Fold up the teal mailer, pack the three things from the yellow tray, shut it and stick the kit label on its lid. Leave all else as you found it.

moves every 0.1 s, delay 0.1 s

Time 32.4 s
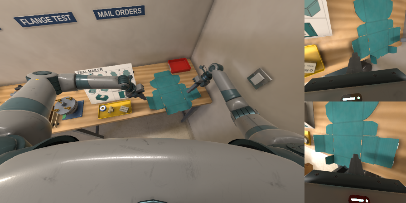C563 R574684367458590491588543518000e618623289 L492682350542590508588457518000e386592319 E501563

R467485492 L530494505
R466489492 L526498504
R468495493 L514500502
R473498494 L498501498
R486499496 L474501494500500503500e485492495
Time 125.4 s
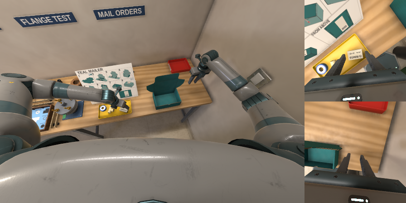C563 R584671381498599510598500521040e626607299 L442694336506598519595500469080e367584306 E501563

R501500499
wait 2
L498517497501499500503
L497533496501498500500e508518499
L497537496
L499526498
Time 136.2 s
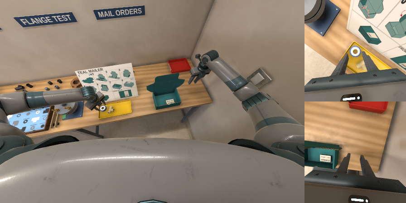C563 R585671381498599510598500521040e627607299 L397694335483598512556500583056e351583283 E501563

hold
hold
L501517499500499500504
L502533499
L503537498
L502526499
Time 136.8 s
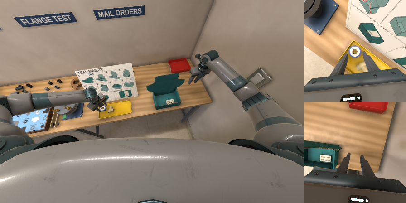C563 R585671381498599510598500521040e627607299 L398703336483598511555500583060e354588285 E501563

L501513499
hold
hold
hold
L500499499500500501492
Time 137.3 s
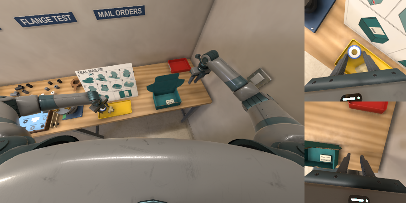C563 R585671381498599510598500521040e627608299 L398707336483598512555500583060e355590285 E501563

hold
L500499499500500500492
hold
hold
hold
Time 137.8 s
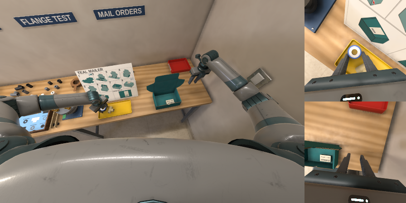C563 R585671381498599510598500521040e627607299 L398706335483598511555500583051e355590285 E501563

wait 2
L501492499
L501480499e496489502
L501468499
L500462499
L500468499
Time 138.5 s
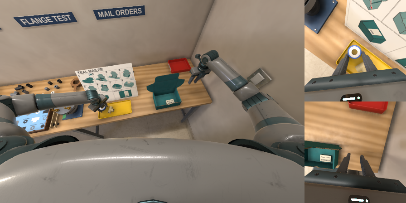C563 R585671381498599510598500521040e627607299 L398698335483598512555500583051e353585284 E501563

L500480499
hold
hold
hold
L527497505500506500500
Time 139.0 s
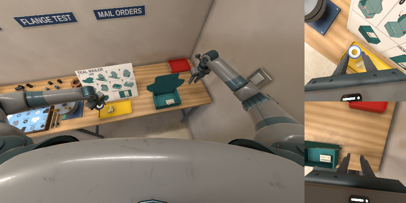C563 R585671381498599510598500521040e627607299 L398693335483598511555500583051e351583283 E501563

L553495510500512500500e523515530
L573493514500517501500e533520542
L576493514500517501500e538520544
L576493513500517500500e541519543
L576492513500517500500e544518542
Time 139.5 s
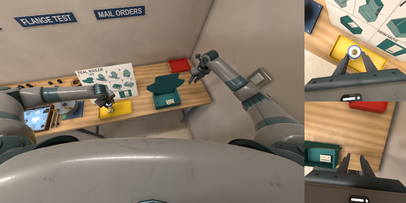C563 R584671381498599510598500521040e626608299 L425691341485598515572500569051e364590299 E501563

L575492513500518500500e548516542
L575492514500518500500e551514541
L575493513500517499500e553512539
L575493514501517499500e556509537
L575493514501517499500e558507535
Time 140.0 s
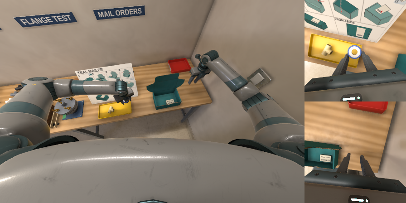C563 R584671381498599510598500521040e627608299 L456688347489598518587500550051e387596317 E501563

L575492514501517500500e561505532
L575492513500517500500e562504529
L575493513500517500500e564502526
L574493514500513499500e565501522
L574493514500508499500e568501518
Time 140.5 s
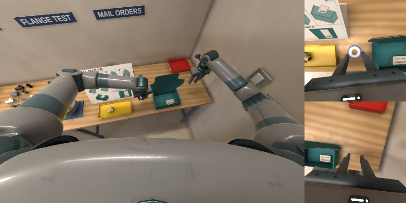C563 R584671381498599510598500521040e626607299 L492685354494598520597501524051e414598330 E501563

L573492513e570501513
L573492513e573501509
L573492513e574499505
L572496513e575500500
L567509512e573504493
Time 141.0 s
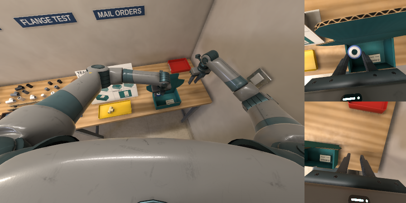C563 R584671381498599510598500521040e626608299 L522683360495598519598501521051e447598333 E501563

L557527510e568511485
L536548506e552521478
L516560503e536527475
L502550500
L497532499
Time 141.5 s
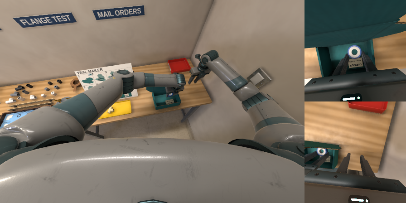C563 R584671381498599510598500521040e625607299 L541701364495598519598501521051e468606325 E501563

L497516499
L498511499501500500500
L498507499
L499503499500500500511
L498500499500500500500
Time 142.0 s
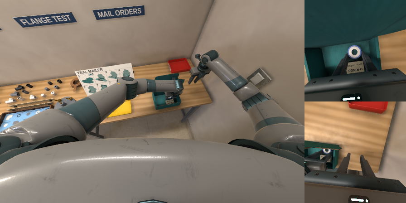C563 R584671381498599510598500521040e626607299 L541707364495598520598500521063e469608323 E501563

hold
hold
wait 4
L498498499
hold
hold
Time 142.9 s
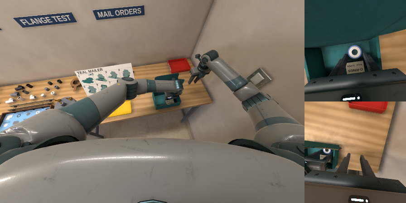C563 R584671381498599510598500521040e626607299 L541707364495598520598500521062e469608323 E501563

hold
L499471498
L497444496e482476521
L487427495e468468528
L472432492e458470526
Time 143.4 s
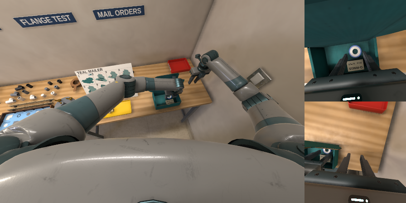C563 R584671381498599510598500521040e626608299 L539692363496598521598500521062e463602329 E501563

L451451490e443480520
L434472489e432489512
L423489488499502500500e424494505
L420497488499504500500e422495499
L419500488499506501500e422494493
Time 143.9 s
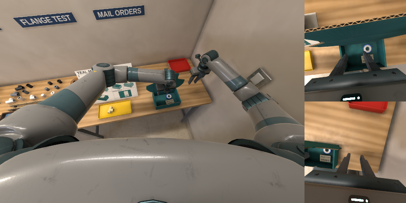C563 R584671381498599510598500521040e626608299 L516679359496598521598499520062e432596334 E501563

L419501488500507501497e423492488
L420501488500507501500e423489484
L420502488500507500500e424487479
L421503487499507500500e427485475
L421505484499508500500e429485469
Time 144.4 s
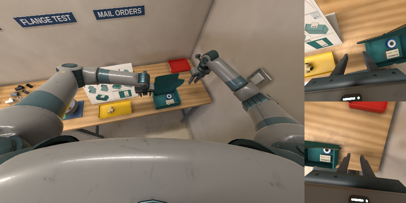C563 R584671381498599510598500521040e626607299 L478680354499598521600500508059e398591326 E501563

L423509481500508501500e433486465
L424512477500508501497e437487460
L426515475500507500500e441487457
L426516473499507500500e445486454
L427517472500507500500e449485452
